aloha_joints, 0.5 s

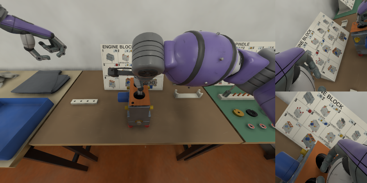R joints 118 27 -82 122 56 -99 88, 473 -9 983, -1 -2 -100, 100 1 -1, 3, tips 18 33 107, 19 59 108, 6 43 68, -10 41 61. L joints 105 62 -38 89 95 -93 -19, 526 323 1102, -1 0 -100, -71 70 0, 10, tips 18 -29 106, 18 -65 108, 7 -44 74, -10 -40 66. Torso joints 383. Base. Head 0 45. Camera 182 0 1265, 71 0 -71, 0 -100 0
[1.827, 1.084, -0.670, 1.551, 1.656, -1.631, -0.332, 0.10, 0.018, -0.029, 0.106, 0.018, -0.065, 0.108, 0.007, -0.044, 0.074, -0.010, -0.040, 0.066, 2.064, 0.469, -1.424, 2.125, 0.976, -1.735, 1.539, 0.03, 0.018, 0.033, 0.107, 0.019, 0.059, 0.108, 0.006, 0.043, 0.068, -0.010, 0.041, 0.061, 0.383, 0.000, 0.000, 0.000, 0.000, 0.785]

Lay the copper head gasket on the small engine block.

[1.827, 1.084, -0.670, 1.552, 1.656, -1.631, -0.332, 0.10, 0.018, -0.030, 0.105, 0.018, -0.065, 0.108, 0.007, -0.044, 0.074, -0.010, -0.040, 0.066, 2.060, 0.465, -1.427, 2.120, 0.969, -1.730, 1.539, 0.00, 0.018, 0.036, 0.105, 0.018, 0.055, 0.106, 0.006, 0.043, 0.068, -0.010, 0.041, 0.061, 0.384, 0.000, 0.000, 0.000, 0.000, 0.783]
